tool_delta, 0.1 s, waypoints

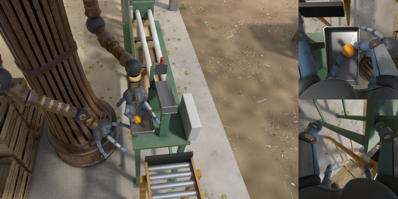R -157 1237 657, 64 75 -14, 42 -50 -76, 195, tips 0 -110 179, 109 0 179, 0 109 179, -109 0 179. L -36 1027 700, 6 92 -39, -63 -26 -73, 56, tips 0 38 179, 146 0 157, 0 -38 179, -146 0 157. Camera 1221, 2 78 62, 100 -3 0

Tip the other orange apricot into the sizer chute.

R505503506500500500500t500500500i500500500m500500500r500500500 L500500510500499501501t500499500i500500501m500501500r500500500
